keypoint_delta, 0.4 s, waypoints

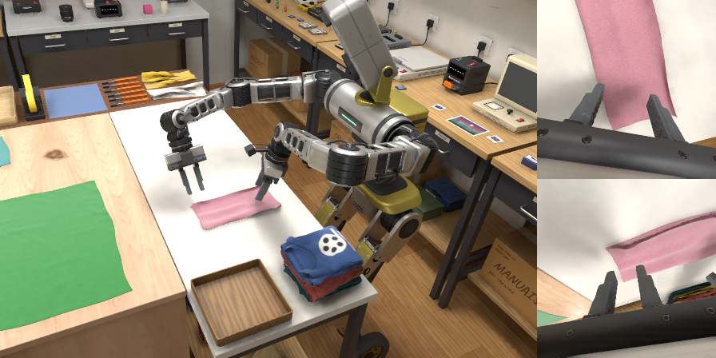R -174 843 1107, 32 85 -42, 89 -12 44, 28. L 18 843 1116, -33 94 0, -2 -1 100, 60. Base. Camera 1767, 3 58 81, 100 -5 0

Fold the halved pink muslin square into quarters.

R501500501498499498499500498 L469496449517497512476497539 B500500500
